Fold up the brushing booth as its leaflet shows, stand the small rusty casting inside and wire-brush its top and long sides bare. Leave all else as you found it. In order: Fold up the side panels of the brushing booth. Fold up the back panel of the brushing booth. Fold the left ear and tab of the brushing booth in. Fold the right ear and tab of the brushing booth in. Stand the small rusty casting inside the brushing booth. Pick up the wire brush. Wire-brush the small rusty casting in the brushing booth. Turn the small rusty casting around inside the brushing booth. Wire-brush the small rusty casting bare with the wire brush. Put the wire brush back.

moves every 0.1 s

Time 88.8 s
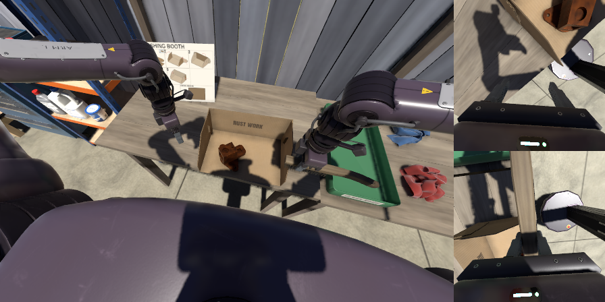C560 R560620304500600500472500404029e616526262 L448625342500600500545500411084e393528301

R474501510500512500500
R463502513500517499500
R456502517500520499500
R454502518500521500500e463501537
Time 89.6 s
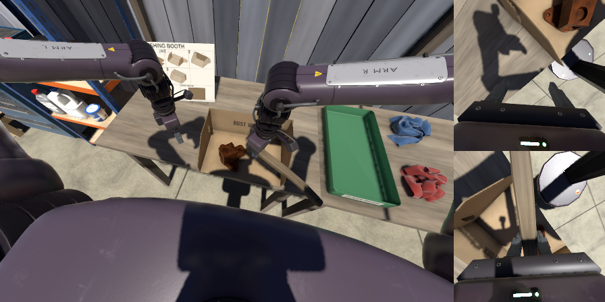C560 R525624319500600500427500432029e587528290 L448625342500600500545500411084e394528300

R458513516500512500500e458513521
R457514517501511500500e456515518
R458514517501510500500e454517515
R460514516500509500500e455517511
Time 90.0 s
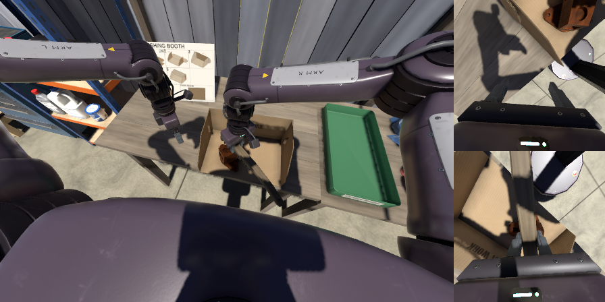C560 R506631327501600500416500446029e568535298 L448625342500600500545500411084e394528300

R464514514500509500500e458515507 L501499498
R476513509501506500500e470511503
R488512504501503500500
R497511501
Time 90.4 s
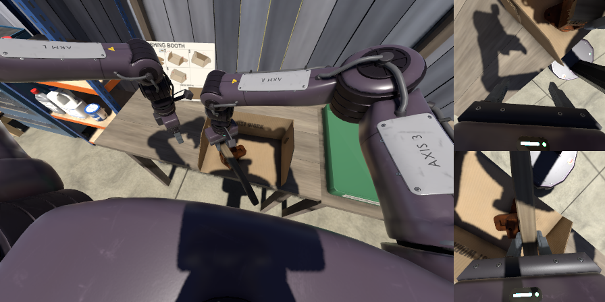C560 R494637332501600500411501455029e555540300 L449625342500600499545499411084e394528300

R501510500
R502509499
R501507499
hold
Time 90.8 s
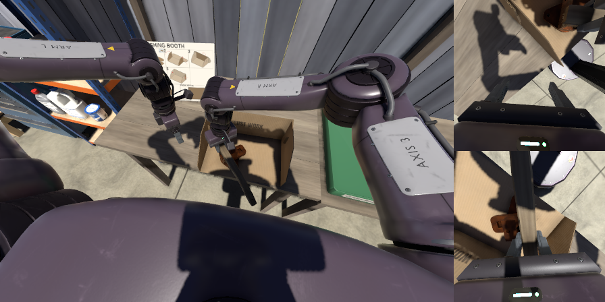C560 R493641333501600500411501455029e553543300 L449625342500600500545500411084e394528300

R501500498
hold
hold
hold
hold
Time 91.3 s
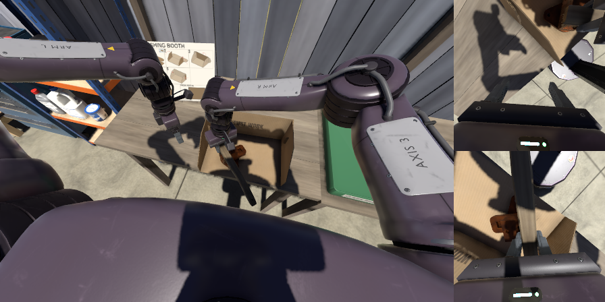C560 R493641333500600500411501455029e554543300 L449625342500600500545499411084e394528300

R505501490499501500500
R513503476
R511504481
R498504505499500500500
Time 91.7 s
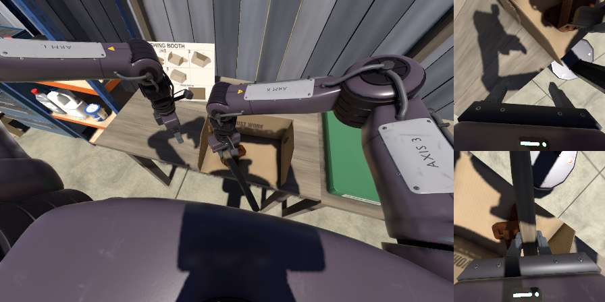C560 R496642328500600501411500455029e559543300 L449625342500600500545500411084e394528300

R488505524
R483505533
R490505519
R505506491
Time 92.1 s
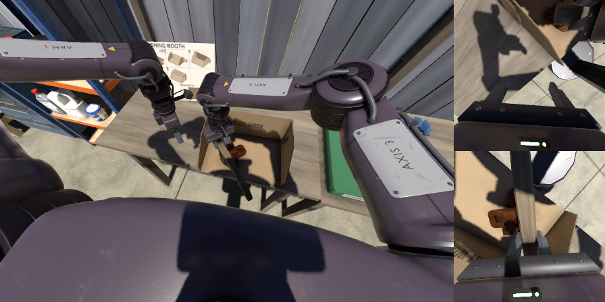C560 R491642338501600499410500456029e549545301 L449625342500600500545499411084e394528301

R516505472
R521505463
R513505477
R497505505
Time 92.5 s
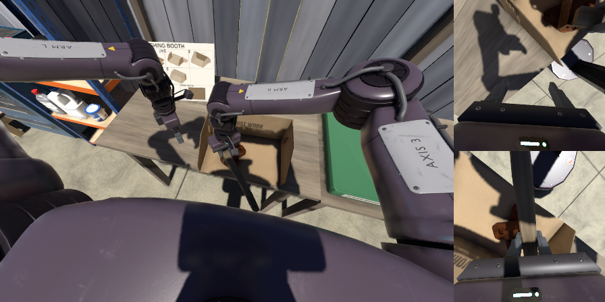C560 R496642328499600501411500455029e559544300 L449624342500600500545500411084e394528300

R486505524
R482505533
hold
R506506491
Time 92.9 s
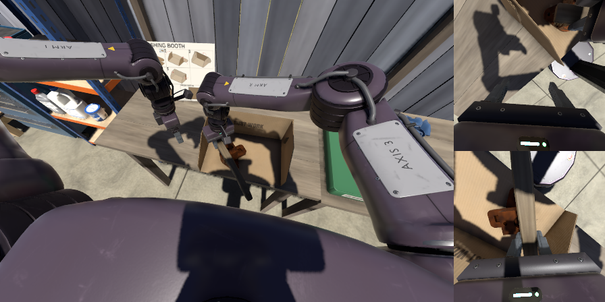C560 R492642337500600499410500455029e549546300 L449625342500600499545499411084e395528300

R516506471
R521505463
R513505477
R497505505
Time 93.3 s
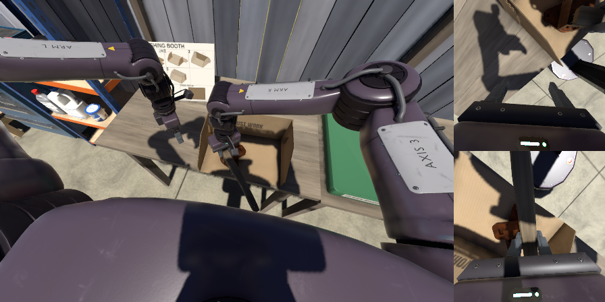C560 R496642328500600500410500455029e559545301 L448624342500600500545500411084e393528301

R486505524
R482505533
R491506519
R506506491
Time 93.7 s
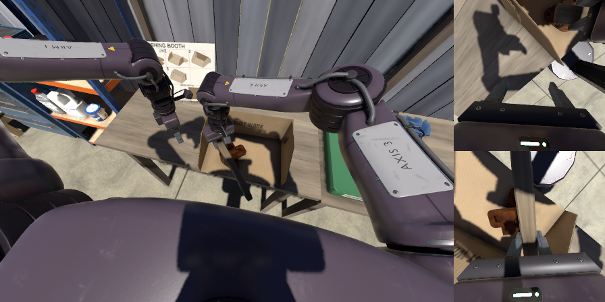C560 R492642338500600500410500456029e550546301 L449625342500600499545499411084e395528300

R516506471
R521505463
hold
R497505505
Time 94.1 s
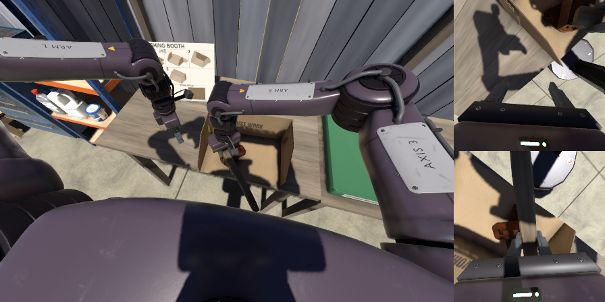C560 R496642328500600500411500455029e560546301 L448624342500600500545500411084e393528301

R486505524
R482505533
R491505519
R506506491
